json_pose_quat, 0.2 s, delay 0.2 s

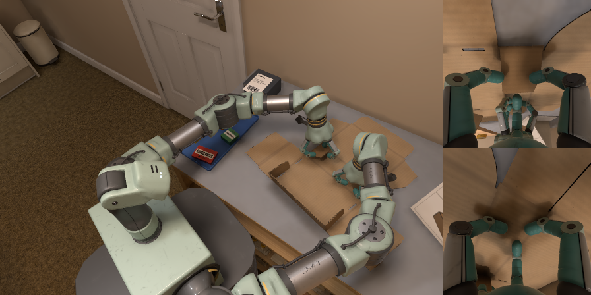R 631 -124 -2, 2 4 -100, -100 1 -2, 31, tips 0 -26 129, 19 10 127, -21 11 129. L 639 18 38, 7 -24 -97, 87 49 -6, 45, tips 0 30 132, 28 -16 133, -26 -15 133. Base. Camera 62 -367 978, 27 55 -79, 79 -59 -14
{"right": {"position": [0.631, -0.124, -0.002], "rotation": [0.020, -0.705, 0.709, 0.007], "gripper": 0.031, "thumb": [0.000, -0.026, 0.129], "index": [0.019, 0.010, 0.127], "middle": [-0.021, 0.011, 0.129]}, "left": {"position": [0.639, 0.018, 0.038], "rotation": [0.090, 0.495, 0.860, -0.089], "gripper": 0.045, "thumb": [0.000, 0.030, 0.132], "index": [0.028, -0.016, 0.133], "middle": [-0.026, -0.015, 0.133]}, "base": [0.000, 0.000, 0.000]}

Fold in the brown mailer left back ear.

{"right": {"position": [0.628, -0.125, -0.015], "rotation": [0.014, -0.705, 0.709, 0.011], "gripper": 0.043, "thumb": [0.000, -0.030, 0.132], "index": [0.026, 0.015, 0.132], "middle": [-0.025, 0.015, 0.132]}, "left": {"position": [0.645, 0.005, 0.021], "rotation": [0.099, 0.493, 0.858, -0.101], "gripper": 0.044, "thumb": [0.000, 0.030, 0.133], "index": [0.026, -0.015, 0.132]}}
